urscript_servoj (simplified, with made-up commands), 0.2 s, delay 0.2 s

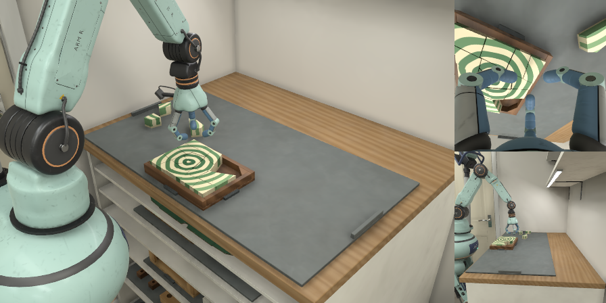R joints -12 22 120 -7 31 23, 418 78 963, 5 -3 -100, 99 -9 6, 47, tips 0 -31 133, 27 16 133, -28 16 133. Torso joints 313. Base. Camera -273 -810 1592, 57 63 -52, 73 -68 -3
servoj([-0.2082, 0.3782, 2.0926, -0.1163, 0.5461, 0.3996])
rq_move(171)
set_thumb([0.000, -0.031, 0.133])
set_index([0.027, 0.016, 0.133])
set_middle([-0.028, 0.016, 0.133])
set_torso([0.313])
set_base([0.000, 0.000, 0.0000])

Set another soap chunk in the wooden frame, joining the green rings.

servoj([-0.4489, 0.4965, 1.8747, -0.0884, 0.6846, 1.1249])
set_thumb([0.000, -0.032, 0.133])
set_index([0.028, 0.015, 0.133])
set_middle([-0.027, 0.016, 0.133])
